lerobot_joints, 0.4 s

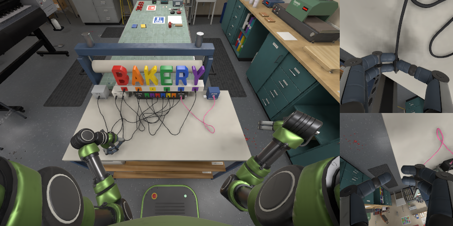R joints 43 7 134 -11 -104 -120, 423 -486 175, 49 11 -86, 11 98 19, 18, tips 0 -18 130, 12 17 130, -12 17 130. L joints 32 -11 124 42 -106 113, 368 313 13, -4 -4 -100, 63 -78 0, 2, tips 0 9 125, 12 -10 130, -12 -10 131. Torso joints 585. Base. Head 0 55. Camera 104 -1 760, 57 0 -82, 0 -100 0
{"right_j1.pos": 42.8, "right_j2.pos": 6.7, "right_j3.pos": 134.4, "right_j4.pos": -11.1, "right_j5.pos": -103.7, "right_j6.pos": -119.9, "right_grip.pos": 14, "right_thumb_x.pos": 0.0, "right_thumb_y.pos": -17.9, "right_thumb_z.pos": 129.6, "right_index_x.pos": 11.5, "right_index_y.pos": 16.9, "right_index_z.pos": 130.2, "right_middle_x.pos": -11.5, "right_middle_y.pos": 16.9, "right_middle_z.pos": 130.0, "left_j1.pos": 31.8, "left_j2.pos": -10.6, "left_j3.pos": 124.5, "left_j4.pos": 42.2, "left_j5.pos": -105.9, "left_j6.pos": 113.5, "left_grip.pos": 1, "left_thumb_x.pos": 0.0, "left_thumb_y.pos": 8.6, "left_thumb_z.pos": 125.0, "left_index_x.pos": 11.5, "left_index_y.pos": -10.3, "left_index_z.pos": 130.1, "left_middle_x.pos": -11.5, "left_middle_y.pos": -10.3, "left_middle_z.pos": 130.6, "t1.pos": 585.2, "forward.pos": 0.0, "left.pos": 0.0, "turn_left.pos": 0.0, "pan.pos": -0.1, "tilt.pos": 55.0}

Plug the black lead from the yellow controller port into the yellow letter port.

{"right_j1.pos": 42.8, "right_j2.pos": 6.7, "right_j3.pos": 134.4, "right_j4.pos": -11.0, "right_j5.pos": -103.7, "right_j6.pos": -119.9, "right_grip.pos": 14, "right_thumb_x.pos": 0.0, "right_thumb_y.pos": -18.0, "right_thumb_z.pos": 129.4, "right_index_x.pos": 11.5, "right_index_y.pos": 17.6, "right_index_z.pos": 130.3, "right_middle_x.pos": -11.5, "right_middle_y.pos": 17.6, "right_middle_z.pos": 130.2, "left_j1.pos": 27.4, "left_j2.pos": -7.6, "left_j3.pos": 131.6, "left_j4.pos": 45.3, "left_j5.pos": -112.1, "left_j6.pos": 107.8, "left_grip.pos": 0, "left_thumb_x.pos": 0.0, "left_thumb_y.pos": -7.5, "left_thumb_z.pos": 113.0, "left_index_x.pos": 11.5, "left_index_y.pos": 6.3, "left_index_z.pos": 119.6, "left_middle_x.pos": -11.5, "left_middle_y.pos": 7.8, "left_middle_z.pos": 119.3, "t1.pos": 585.2, "forward.pos": 0.0, "left.pos": 0.0, "turn_left.pos": 0.0, "pan.pos": 0.0, "tilt.pos": 55.0}
